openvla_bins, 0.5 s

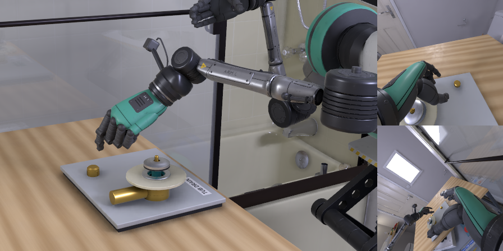R 70 -286 1552, -17 46 -87, -98 1 19, 96, tips 15 -12 123, 21 106 124, 4 106 125, -13 107 122, -28 104 102. L -147 32 1277, -32 70 64, 76 -20 61, 33, tips 15 -15 125, 15 -83 126, 6 -44 74, -10 -40 66, -21 -39 59. Camera 588, 4 -94 -34

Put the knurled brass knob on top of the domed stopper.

128 128 128 128 128 128 255 128 128 128 128 128 128 128 128 128 128 128 128 128 128 128 102 143 148 120 157 133 58 128 127 128 128 133 128 128 128 129 128 128 129 128 129 128
